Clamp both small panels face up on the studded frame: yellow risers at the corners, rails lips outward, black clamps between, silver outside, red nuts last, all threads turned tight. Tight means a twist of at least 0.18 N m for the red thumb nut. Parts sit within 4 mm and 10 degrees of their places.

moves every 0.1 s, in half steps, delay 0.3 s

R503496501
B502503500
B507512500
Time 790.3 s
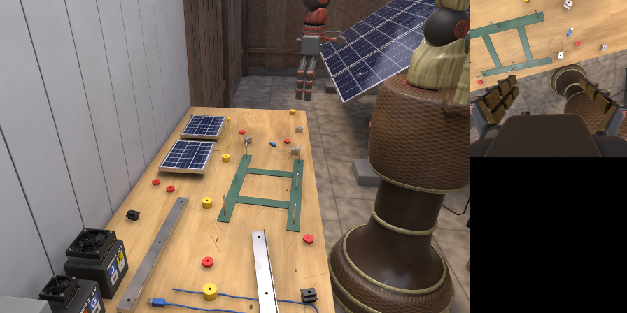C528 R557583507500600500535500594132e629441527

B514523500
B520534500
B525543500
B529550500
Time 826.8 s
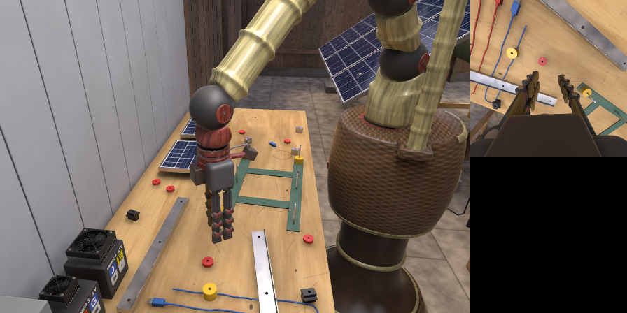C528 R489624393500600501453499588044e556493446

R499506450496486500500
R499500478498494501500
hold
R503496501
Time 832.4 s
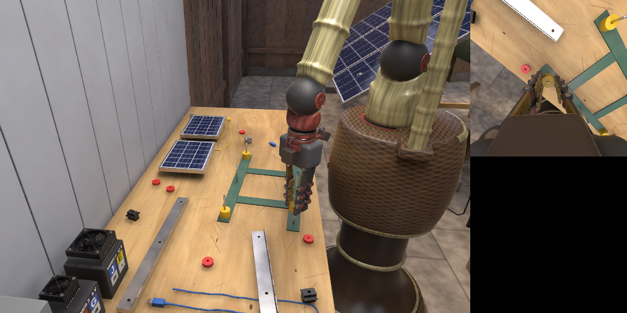C528 R538628423500600500436500577026e581471462

R503524501
R503536501
R501540502
R501534502
R501522502498500501516
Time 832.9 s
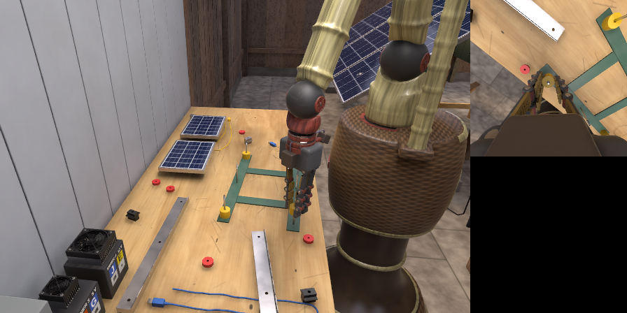C528 R538631423500600500436500577026e579473461

R503512501
R503504501
hold
R503498501
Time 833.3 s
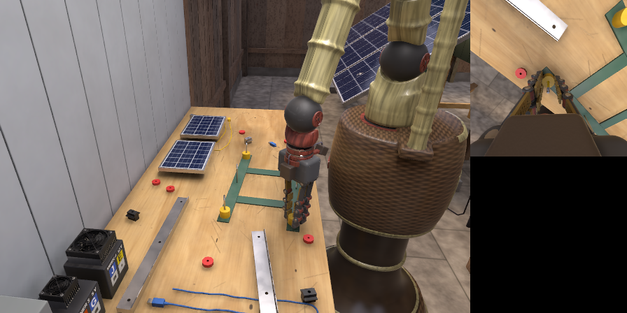C528 R538639423500600500436500577026e575478457

hold
hold
hold
hold
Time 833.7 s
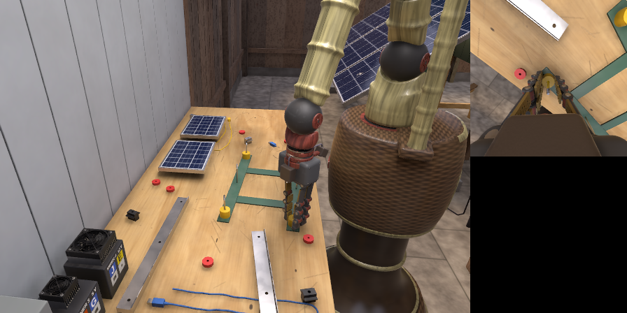C528 R538639423500600500436500577029e575478457

hold
R501482502
R501462502
R502436499501498502500
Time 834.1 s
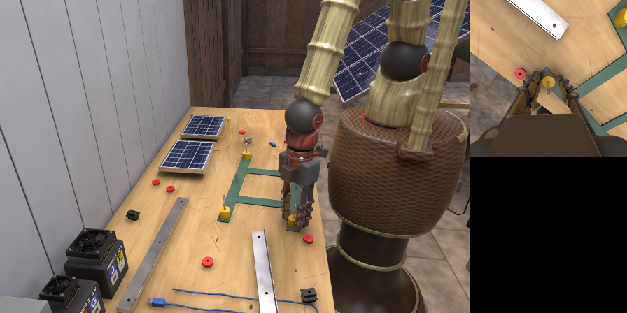C528 R538639423500600499436500577042e575478457

R502420496503496501508
R492420475500488500500
R482440453500476500500
R468468426502462499500
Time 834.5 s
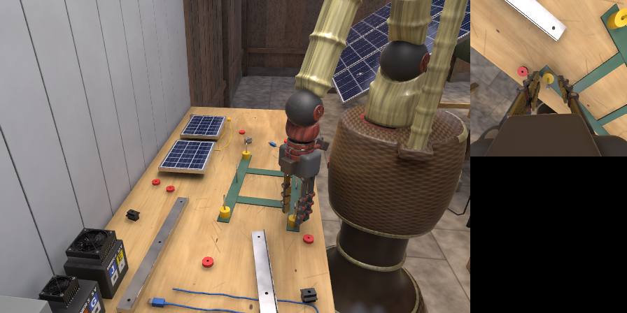C528 R538633423500600500436500577042e579474460

R462492407502452499500
R458508397500448500500
R458514397498448501500
R461514398498446501500
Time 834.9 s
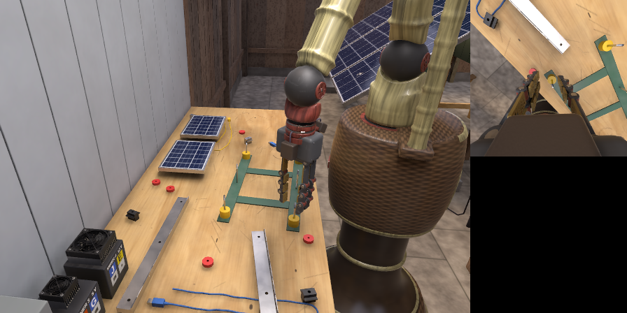C528 R534620414499600500424500565044e582470460

R460514400498448501500
R464514407498452501500
R467512420498458501500
R477508441498468501500
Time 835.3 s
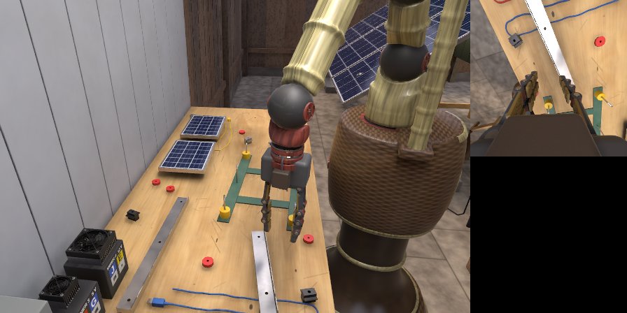C528 R523624388500600501403500526050e573483443

R488504463497480502500
R495498484
R500494496498498501500
R501496502
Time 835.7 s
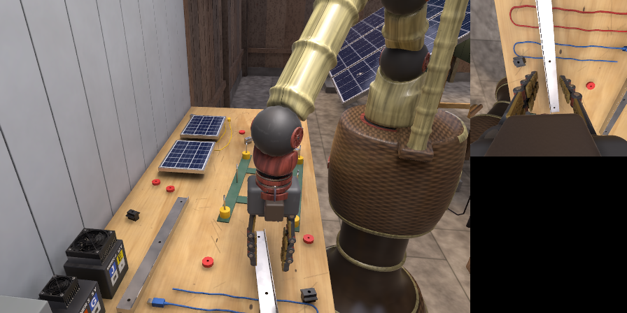C528 R517627373500600501400500498050e569491435

hold
hold
hold
R503510501
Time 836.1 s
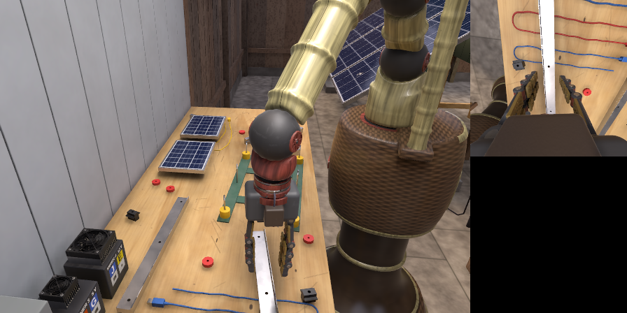C528 R516627371500600500400500496050e569492435

R501524502
R501544502
R501550502
R503546501
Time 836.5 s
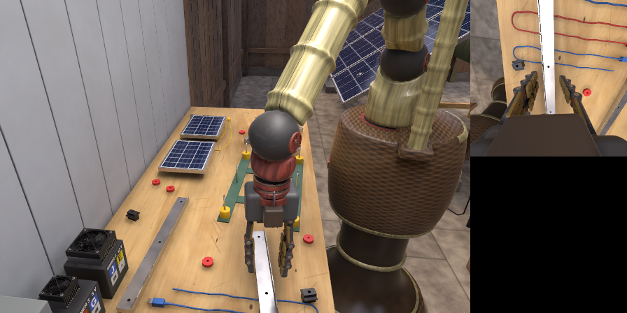C528 R516628371500600500400500496050e569492435

R504532502498500501471
R504516502
R504506502
hold
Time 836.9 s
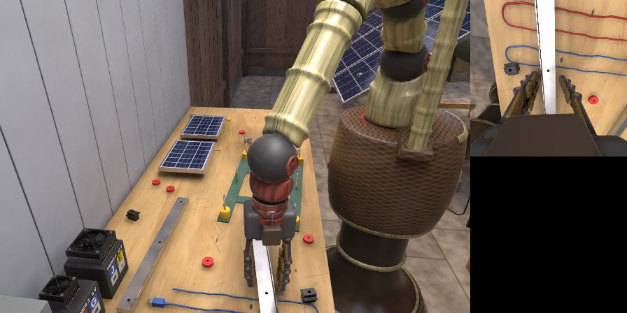C528 R516639371500600501400500496050e566499432

hold
hold
R501496502
hold
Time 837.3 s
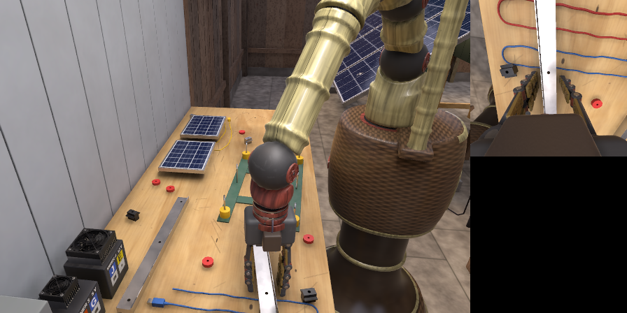C528 R516641371500600500400500496045e566500431

hold
R503478501
R503456505
R509430523500502500500
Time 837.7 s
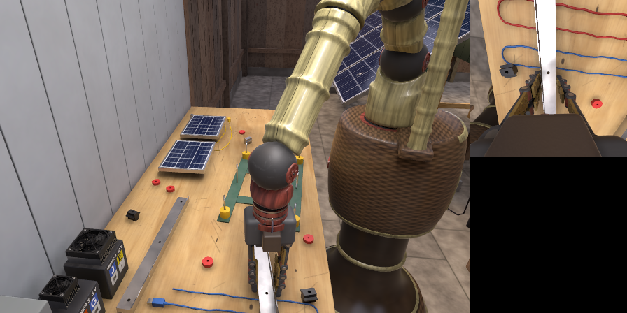C528 R516641371500600500400500496033e566500431

R518420547500504500500
R528432579500506500500
R536452604500508500500
R538466617502508499500
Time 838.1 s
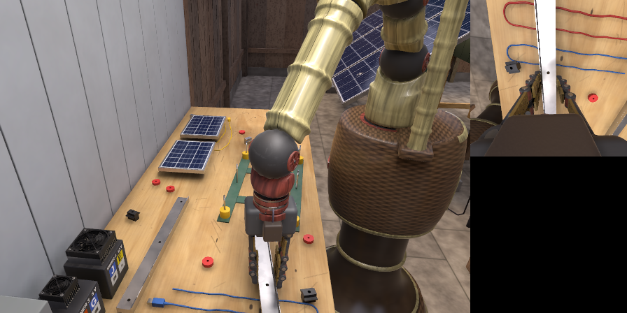C528 R517634373500600500400500497033e568494435

R539466618502508499500
R539470618502510499500
R539472618502510499500
R541482622503508498500
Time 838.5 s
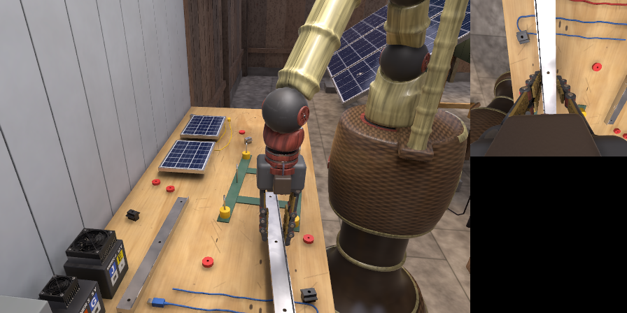C528 R523623393499600499400499502033e574479449

R541490622502508499500
R541496622502510499500
R541496622502510499500
R541498622503508501500
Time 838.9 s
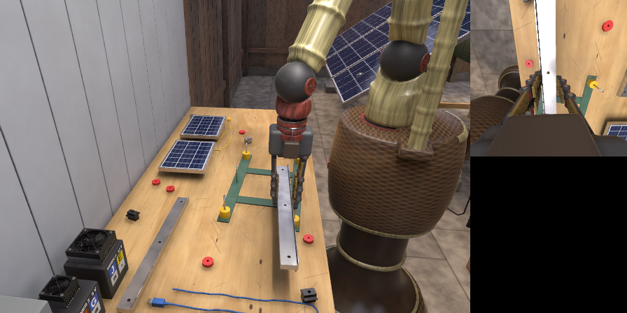C528 R532618422500600499400500509033e584466468

R538498621503508501500
R537502615502508499500
R535504603502506499500
R528506579
